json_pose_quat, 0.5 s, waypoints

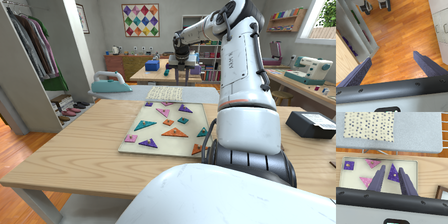R 314 -822 174, 9 -44 -90, -98 -20 -1, 40. L 492 182 363, 0 0 -100, 0 100 0, 128. Base. Head -68 30. Camera 104 -84 418, 32 -80 -50, -93 -37 0
{"right": {"position": [0.314, -0.822, 0.174], "rotation": [0.143, 0.753, -0.617, 0.179], "gripper": 0.040}, "left": {"position": [0.492, 0.182, 0.363], "rotation": [0.000, -0.001, 1.000, 0.000], "gripper": 0.128}, "base": [0.000, 0.000, 0.000], "head": [-1.187, 0.523]}

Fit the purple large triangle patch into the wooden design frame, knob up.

{"right": {"position": [0.303, -0.824, 0.129], "rotation": [0.143, 0.731, -0.647, 0.162], "gripper": 0.026}}
